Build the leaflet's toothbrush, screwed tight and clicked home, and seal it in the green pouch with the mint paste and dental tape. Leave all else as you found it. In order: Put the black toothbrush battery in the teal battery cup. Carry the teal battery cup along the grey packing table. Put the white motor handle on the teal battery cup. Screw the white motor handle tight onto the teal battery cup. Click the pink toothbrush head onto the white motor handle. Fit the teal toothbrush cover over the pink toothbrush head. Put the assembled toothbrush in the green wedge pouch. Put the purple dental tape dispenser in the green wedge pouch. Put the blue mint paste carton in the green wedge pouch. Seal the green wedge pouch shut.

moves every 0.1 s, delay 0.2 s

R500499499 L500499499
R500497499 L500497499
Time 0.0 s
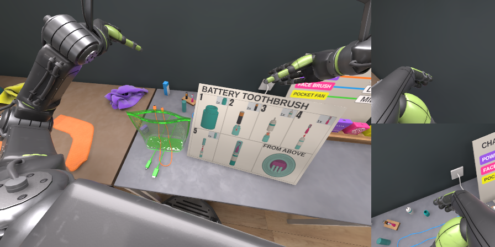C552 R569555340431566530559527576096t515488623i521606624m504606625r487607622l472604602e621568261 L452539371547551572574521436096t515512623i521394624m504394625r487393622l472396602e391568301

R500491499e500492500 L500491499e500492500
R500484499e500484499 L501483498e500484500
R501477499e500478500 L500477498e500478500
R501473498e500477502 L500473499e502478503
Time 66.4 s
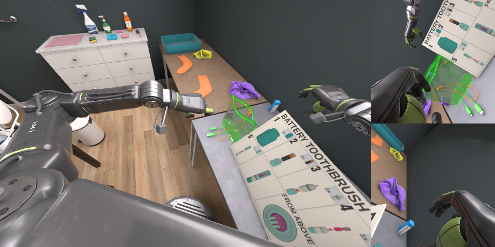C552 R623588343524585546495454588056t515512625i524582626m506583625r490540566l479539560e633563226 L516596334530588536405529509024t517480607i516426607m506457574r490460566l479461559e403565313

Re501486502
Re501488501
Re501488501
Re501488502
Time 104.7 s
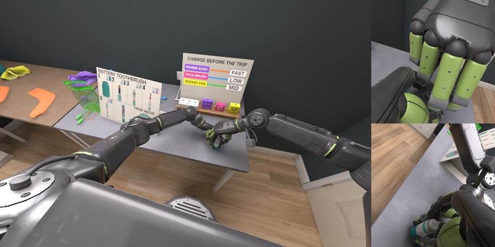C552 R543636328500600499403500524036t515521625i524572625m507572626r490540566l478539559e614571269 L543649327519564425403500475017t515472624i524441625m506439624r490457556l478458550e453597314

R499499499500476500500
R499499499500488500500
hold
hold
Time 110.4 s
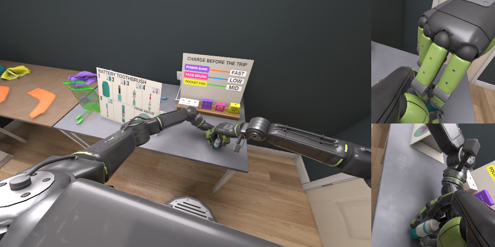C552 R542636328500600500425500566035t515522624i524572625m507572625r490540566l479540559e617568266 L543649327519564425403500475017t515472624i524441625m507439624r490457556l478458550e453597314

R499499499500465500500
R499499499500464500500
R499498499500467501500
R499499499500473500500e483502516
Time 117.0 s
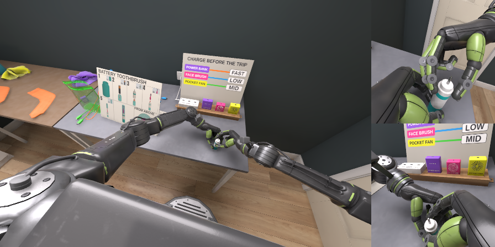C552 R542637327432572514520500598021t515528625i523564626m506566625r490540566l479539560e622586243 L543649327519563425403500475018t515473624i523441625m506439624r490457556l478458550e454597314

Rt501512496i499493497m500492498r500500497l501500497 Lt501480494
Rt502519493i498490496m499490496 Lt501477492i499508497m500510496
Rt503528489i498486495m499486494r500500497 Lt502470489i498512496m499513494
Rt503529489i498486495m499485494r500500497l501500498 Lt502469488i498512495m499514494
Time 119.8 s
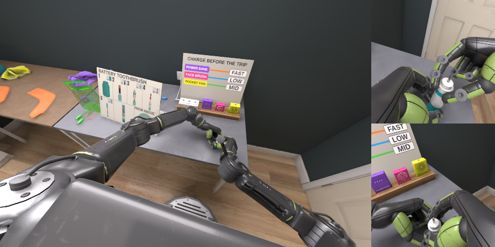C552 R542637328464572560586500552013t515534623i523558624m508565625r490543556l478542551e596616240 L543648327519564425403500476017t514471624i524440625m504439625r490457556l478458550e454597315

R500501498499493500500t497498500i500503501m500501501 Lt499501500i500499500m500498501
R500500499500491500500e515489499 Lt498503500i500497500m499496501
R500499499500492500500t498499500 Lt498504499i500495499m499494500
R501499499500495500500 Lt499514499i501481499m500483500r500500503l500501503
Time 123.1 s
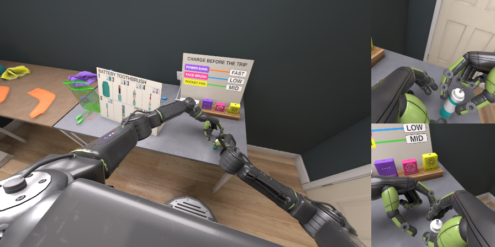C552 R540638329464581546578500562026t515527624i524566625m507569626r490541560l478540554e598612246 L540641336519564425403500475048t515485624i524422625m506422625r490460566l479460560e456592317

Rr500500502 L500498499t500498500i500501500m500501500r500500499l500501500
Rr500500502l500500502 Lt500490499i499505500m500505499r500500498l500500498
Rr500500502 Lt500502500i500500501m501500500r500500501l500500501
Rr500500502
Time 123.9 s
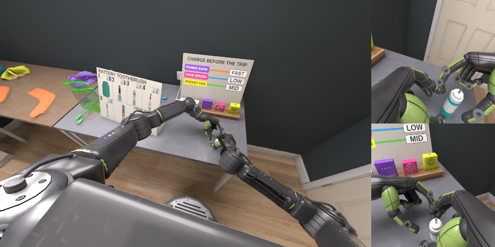C552 R540638329464581546578500562048t515515624i524578625m506578625r490541565l478539560e598612246 L540641336519564425403500475040t515480624i523425626m507425625r490460566l479461560e455592317

R510472488500500498500e512490502
R510466491499500495500e510488510 L499498499502500500500
R507459500499499490500e501487524 L498491499509498500500
R503455509500498484500e494484538 L496483499517495500500
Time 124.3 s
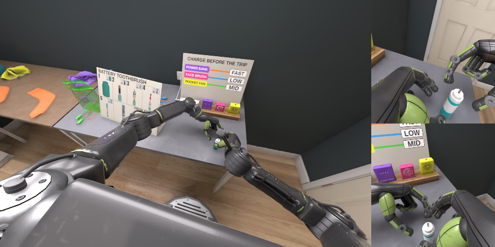C552 R543631325465582546578499562048t515515624i524578625m506578625r490541566l478539560e602610246 L540641336519564425403500475041t515481624i523424625m506425625r490460566l478461560e455592317

R501452513500497482500e492479543 L494476498523494500500
R502451514501496483500e494475539 L495473497525494499500
R504450514502495486500e498473532 L496471496526495498500
R506451513502494489500e501471527 L496470496526496498500
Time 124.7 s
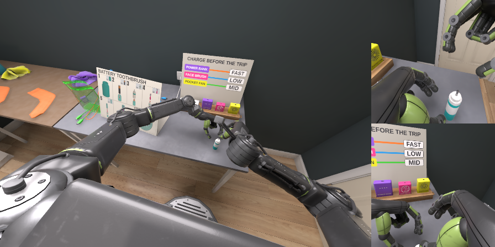C552 R547612328481588544575483564048t515515624i524578625m506578625r490541566l478539560e600602260 L539636337523579443405506470042t515481624i523424625m506425625r490460566l478461560e441589319

R506451513501492491500 L496469496527497498500
R506451514501492492500 L496469496527497498500
R505450514502492492500 L496467496526498497500
R505451513503491492500e506468513 L495465497526499497500
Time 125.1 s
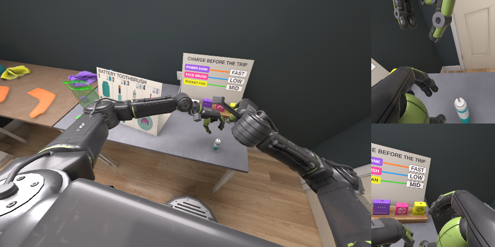C552 R549591335493589545564469570048t515515624i524578625m506578625r490541566l478539560e601590272 L538624338528594481408521469042t515481624i523424625m506425625r490460566l478461560e428578321

R505457512503492492500e506470510 L494462498525500497500
R505464509503494492500e505475507 L493458500523500497500
R502478505502497495500 L492453502517500498500
L491449503509499500500
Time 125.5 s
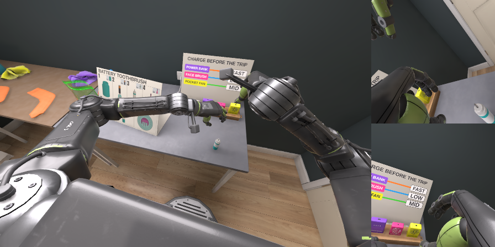C552 R552570341498588547550460577048t515515624i524578625m506578625r490541566l478539560e603576278 L536608338533592519410537478042t515481624i523424625m506425625r490460566l478461560e421575320

R500499499 L488449505504499501500
L486450507501499501500
L481452511497498502500e488463500
L476457514494497504500
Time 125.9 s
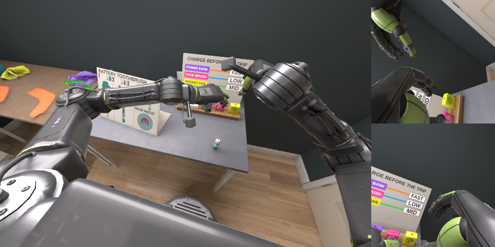C552 R553565343501587548546457577048t515515624i524578625m506578625r490541566l478539560e603572280 L532590340534587534410541484042t515481624i523424625m506425625r490460566l478461560e417566321

L467470518495497505500
R500499499 L460485522498498505500
L456494524503498505500
L457498523507498504500
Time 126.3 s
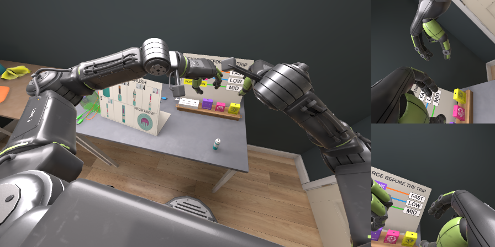C552 R553565343501587549547457577048t515515624i524578625m506578625r490541566l478539560e603573280 L520570347528591531409535478042t515481624i523424625m506425625r490460566l478461560e411552319

L464500518509499503500
L473500513509500502500
L486499507
hold
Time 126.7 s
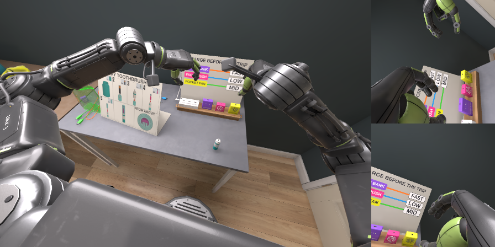C552 R553565343501587549546457577048t515515624i524578625m506578625r490541566l478539560e603573279 L502569358522589539408532479042t515481624i523424625m506425625r490460566l478461560e400552311

L501499499
hold
L500499498501499500500
L500499498
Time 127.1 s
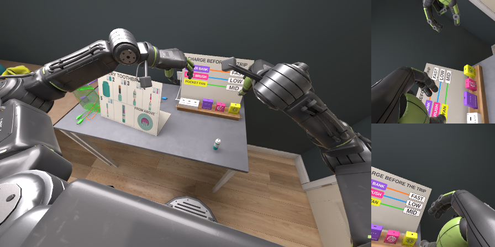C552 R553565343501587549547457577048t515515624i524578625m506578625r490541566l478539560e603573280 L498569360521588543407532481042t515481624i523424625m506425625r490460566l478461560e397552309

B500501500
B500505499
B500510497
B500516495
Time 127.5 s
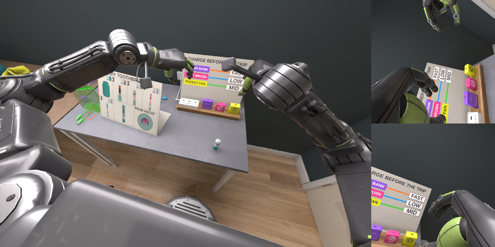C552 R553565343501587549547457577048t515515624i524578625m506578625r490541566l478539560e603573280 L498569360521587544407532480042t515481624i523424625m506425625r490460566l478461560e397552309

B501521494
B501527492
B501532491
B501536489
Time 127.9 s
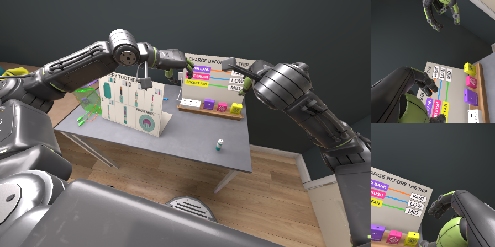C552 R553565343501587549547457577048t515515624i524578625m506578625r490541566l478539560e603573280 L498569360521587544407532480042t515481624i523424625m506425625r490460566l478461560e396553309

B501540488
B501545487
B502549486
B502552484
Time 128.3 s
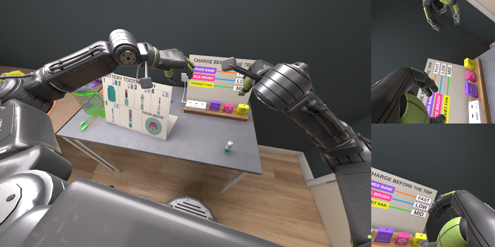C552 R553565343501587549547457577048t515515624i524578625m506578625r490541566l478539560e603573280 L498569360521587544407532480042t515481624i523424625m506425625r490460566l478461560e396553309

B502555483
B502558483
B502560483
B502562482
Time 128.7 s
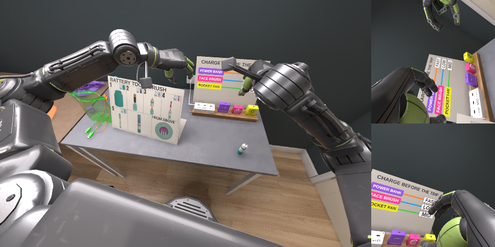C552 R553565343501587549547457577048t515515624i524578625m506578625r490541566l478539560e600573280 L498569360521587544407532480042t515481624i523424625m506425625r490460566l478461560e394553310

B503563482
B503563481
B502563481
B502563482
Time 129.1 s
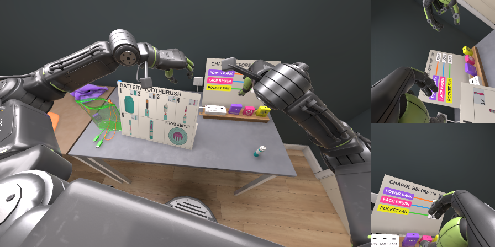C552 R553565343501587549547457577048t515515624i524578625m506578625r490541566l478539560e600573280 L498569360521587544407532480042t515481624i523424625m506425625r490460566l478461560e394553311

B503562482
B503560482
B502558483
B502557484
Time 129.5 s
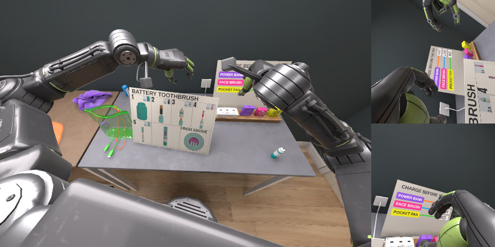C552 R553565343501587549547457577048t515515624i524578625m506578625r490541566l478539560e601573280 L498569360521587544407532480042t515481624i523424625m506425625r490460566l478461560e394553311

B502554484
B502550485
B501547486
B501543487
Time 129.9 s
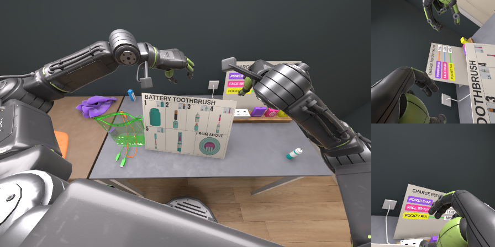C552 R553565343501587549547457577048t515515624i524578625m506578625r490541566l478539560e601573280 L498569360521587544407532480042t515481624i523424625m506425625r490460566l478461560e395552310

B501538489
B501533490
B501529491
B501524493
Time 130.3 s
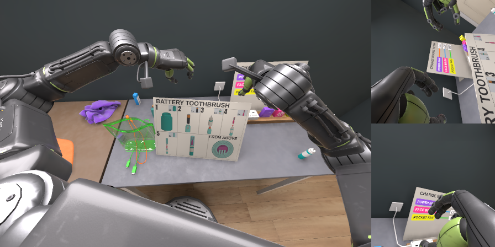C552 R553565343501587549546457577048t515515624i524578625m506578625r490541566l478539560e604573279 L498569360521587544407532480042t515481624i523424625m506425625r490460566l478461560e398552309

B501518495
B500513497
B500507498
hold
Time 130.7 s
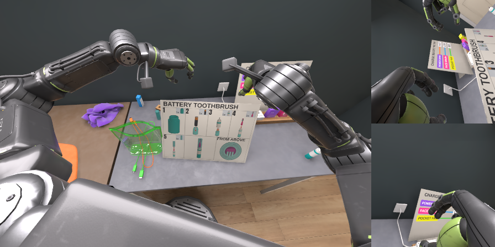C552 R553565343501587549547457577048t515515624i524578625m506578625r490541566l478539560e605573279 L498569360521587544407532480042t515481624i523424625m506425625r490460566l478461560e398552309

hold
hold
hold
hold
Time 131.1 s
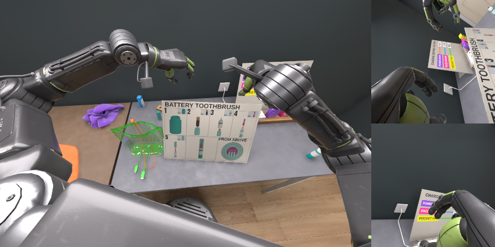C552 R553565343501587549547457577048t515515624i524578625m506578625r490541566l478539560e604573279 L498569360521587544407532480042t515481624i523424625m506425625r490460566l478461560e397552309

hold
hold
hold
L495512507498498501500
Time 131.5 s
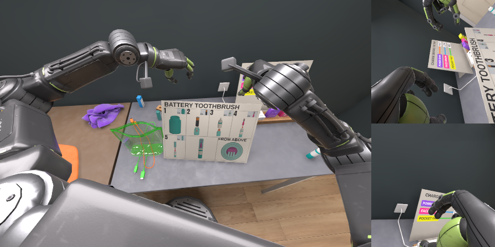C552 R553565343501587549547457577048t515515624i524578625m506578625r490541566l478539560e603573279 L498569360521587544407532480042t515481624i523424625m506425625r490460566l478461560e397552309

L487526516497497502500
L482534521499497502500
L480538523501497501500
L479540523504497501500
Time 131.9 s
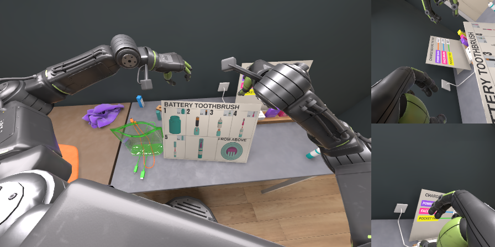C552 R553565343501587549547457577048t515515624i524578625m506578625r490541566l478539560e603573280 L495575364519589542408530477042t515481624i523424625m506425625r490460566l478461560e396554308

L479540523505497501500
L480539523504497501500
L480538524501496502500
L481538524494495502500e508508506
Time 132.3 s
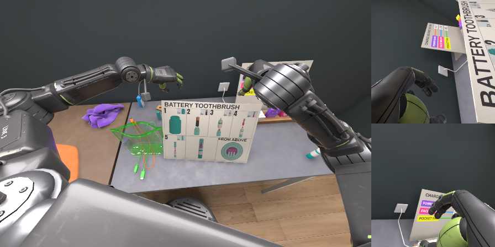C552 R553565343501587549547457577048t515515624i524578625m506578625r490541566l478539560e603573279 L486592375516587546408530474042t515481624i523424625m506425625r490460566l478461560e393560305

L481538525487493503500e515506513
L481536527481493504500e523507519
L483534526477493505500e531508523
L486529522477494505500e536508524
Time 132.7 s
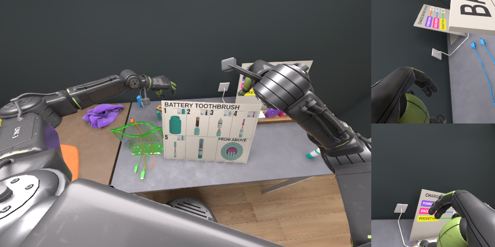C552 R553565343501587549547457577048t515515624i524578625m506578625r490541566l478539560e604573280 L478608384511590542409526467042t515481624i523424625m506425625r490460566l478461560e396564307

L488526518478496504500e542508525
L491524512485498502500e535508518
L495523506
L496517501
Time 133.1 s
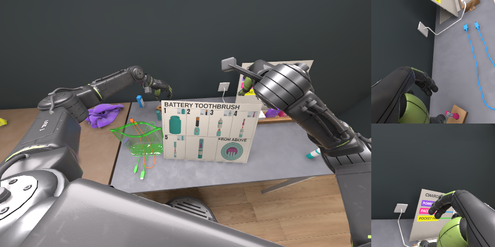C552 R553565343501587549547457577048t515515624i524578625m506578625r490541566l478539560e603573279 L470625395501600505412503453042t515481624i523424625m506425625r490460566l478461560e412568317

L498506499500499501500
hold
hold
L501498499
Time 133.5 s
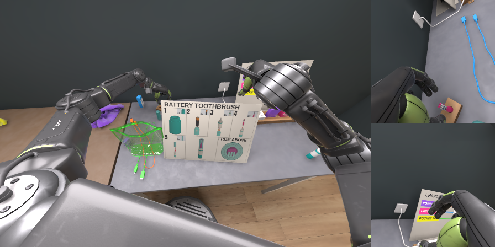C552 R553565343501587549547457577048t515515624i524578625m506578625r490541566l478539560e603572279 L468633396500600500412500452042t515481624i523424625m506425625r490460566l478461560e417571319

hold
hold
L502497499
hold
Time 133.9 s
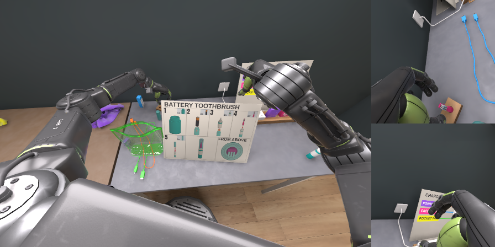C552 R553565343501587549547457577048t515515624i524578625m506578625r490541566l478539560e603572279 L468632397500600500412500452042t515481624i523424625m506425625r490460566l478461560e417571319

hold
hold
L499507499501501500500t500495500i500505500m500505500
L499515500
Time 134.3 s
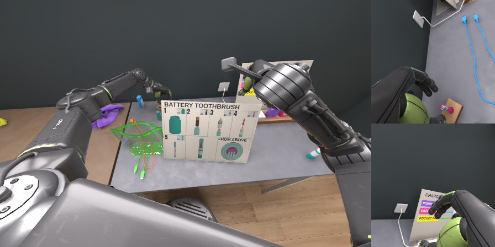C552 R553565343501587549547457577048t515515624i524578625m506578625r490541566l478539560e603572279 L468632397500600500412500452042t515481624i523424625m506425625r490460566l478461560e417570319

L500517500i500505500m500505500
L501516499t500497500i500505500m500505500
L500515499t500497500i500505500m500505500
L500516498i500505500m500505500
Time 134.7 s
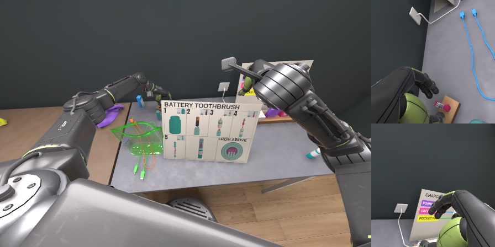C552 R553565343501587549547457577048t515515624i524578625m506578625r490541566l478539560e603572279 L468639397500600500412500452032t515476624i523429625m506430625r490460566l478461560e419573319

L501515498t500497500i500505500m500505500
L501513498t500497500i500505500m500505500
L501507499t499497500i500505500m500505500
Lt499497500i500505500m500505500
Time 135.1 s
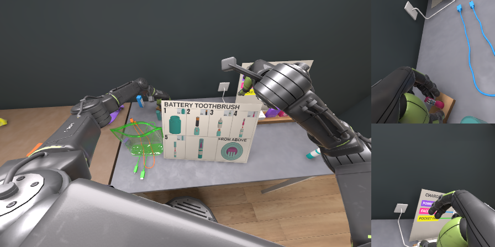C552 R553565343501587549547457577048t515515624i524578625m506578625r490541566l478539560e603572279 L468646397500600500412500452022t516474624i523436625m506436626r490460566l478461560e422577319

L500498498t500496500i500505500m500505500
Lt500496500i500505500m500505500
Lt500496500i500505500m500506500
Lt500496501i500506500m500506500
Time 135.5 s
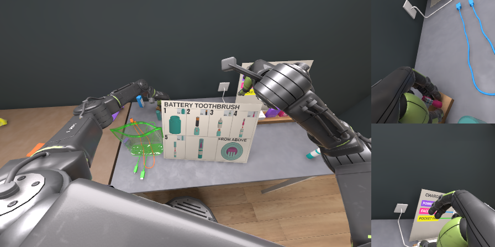C552 R553565343501587549547457577048t515515624i524578625m506578625r490541566l478539560e603572279 L468647397500600500412500452014t515470624i523441626m506442626r490460566l478461560e423578319

Lt500496500i500506499
Lt501494498i500503498m500503498r500500499
L500497498t501487495i499505497m500505496r500500497l500500497
L501486498t502484494i498505497m499506495l501500497
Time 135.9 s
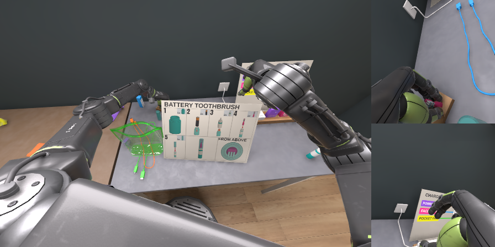C552 R553565343501587549547457577048t515515624i524578625m506578625r490541566l478539560e603572279 L468647397500600500412500452006t515468625i524447626m506447626r490460566l478461560e423578319

L501473498502500500500t501486495r500500497
L502464496508500499500t501486496i498508498m499507497r500500497l501499498e473484493
L504460492515500497500t501487496i498509497l501500498e462484486
L505455489519501496500r500500497l500500498e460484481
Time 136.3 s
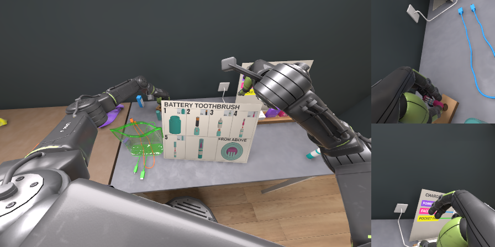C552 R553565343501587549547457577048t515515624i524578625m506578625r490541566l478539560e603572279 L468640397500600503412502452003t516465623i524445625m505447624r490460563l479461557e420576318

L506450487521503496500t501486495i498509496m500507497r500500497l500500498e464485480
L508447486521504496500t501484494i498510496m500508496l500500498e470484482
L509446486519504497500t501482493i497511495r500499497l500499498
L509445487515503498500t501481493m500509496l500499498
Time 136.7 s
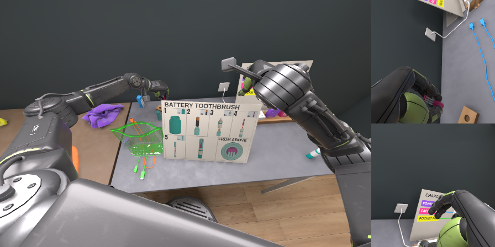C552 R553565343501587549546457577048t515515624i524578625m506578625r490541566l478539560e604573279 L470620394506594532412520458003t516465624i524446625m505448625r490460559l479460554e403568311

L509445488510502499500m500509495
L511447486505502499500t501484494i498511496m500508496r499499499l500499499
L513447484501501498500t501486495i498510496m499506496l500499499
L516450480498500498500m499506497r499499499
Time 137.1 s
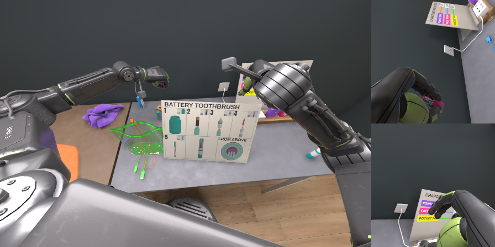C552 R553565343501587549547457577048t515515624i524578625m506578625r490541566l478539560e604573279 L474596390510586550411530466003t516465624i523446625m506448625r491459557l478459552e394561305

L520455475495500497500t500486495r500499499e502484504
L526466468493500496500t500487496i498509497r500498499
L531481462493501495500
L534493458495501495500
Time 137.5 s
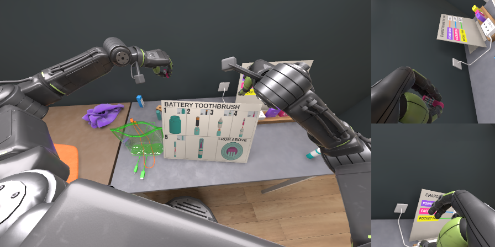C552 R553565343501587549547457577048t515515624i524578625m506578625r490541566l478539560e603572279 L481575380514587547412532465003t515465624i523446625m506448625r490458556l478458551e393555305

L535498457497501495500
L532499460500501496500t501486495
L526499467501501497500t501483494i498510496m500507496
L518499477501501498500t501481493i498511495m500508496
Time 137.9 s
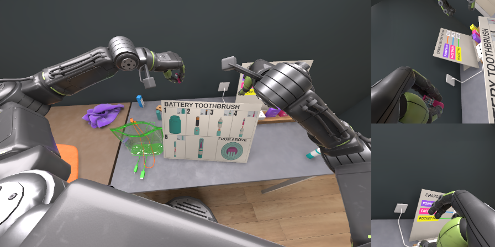C552 R553564343501587549547457577048t515515624i524578625m506578625r490541566l478539560e603572280 L494572364520589541414536464003t515465624i523446626m506448625r490457556l478458551e395554307

L509499489501501499500t501483494
Lt500487496i498508497m500506497
L500499499
hold
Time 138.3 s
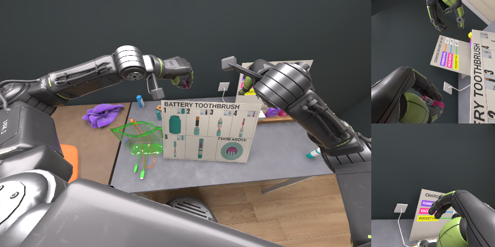C552 R553565343501587549547457577048t515515624i524578625m506578625r490541566l478539560e603572280 L502572355523587543415539466003t515465624i524447625m506448625r490457556l478458551e397555309

hold
hold
L500500498
Lt501485495
L500500499i498509496
